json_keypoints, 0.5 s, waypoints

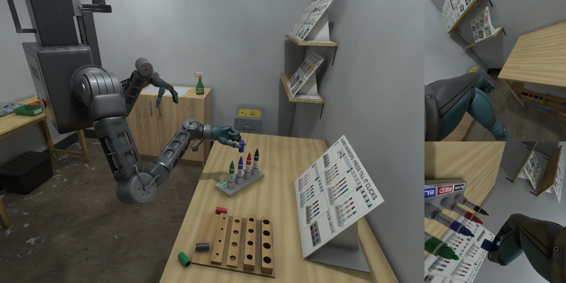R 494 -430 211, 13 -98 -13, 99 13 -1, 8, tips 15 30 124, 15 61 125, 7 45 62, -11 43 56. L 454 70 270, 0 0 -100, -100 0 0, 96, tips 15 12 123, 21 -106 124, 4 -106 125, -13 -107 122. Camera -189 -1026 669, 59 67 -44, 76 -65 2
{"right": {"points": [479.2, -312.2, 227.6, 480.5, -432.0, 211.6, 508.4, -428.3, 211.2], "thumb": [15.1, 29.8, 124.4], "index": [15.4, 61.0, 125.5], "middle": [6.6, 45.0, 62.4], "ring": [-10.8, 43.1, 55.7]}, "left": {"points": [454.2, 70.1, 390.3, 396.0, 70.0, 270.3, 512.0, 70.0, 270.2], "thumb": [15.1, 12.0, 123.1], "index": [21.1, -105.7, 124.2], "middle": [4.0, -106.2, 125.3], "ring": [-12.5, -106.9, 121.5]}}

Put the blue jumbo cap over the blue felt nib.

{"right": {"points": [477.7, -312.4, 212.0, 486.3, -431.5, 197.0, 506.1, -428.4, 196.7], "thumb": [17.0, 44.6, 120.2], "index": [17.5, 46.7, 120.6], "middle": [6.6, 45.1, 62.4], "ring": [-10.8, 43.2, 55.6]}, "left": {"points": [454.3, 70.1, 390.4, 396.3, 70.0, 270.4, 512.3, 70.1, 270.4]}}
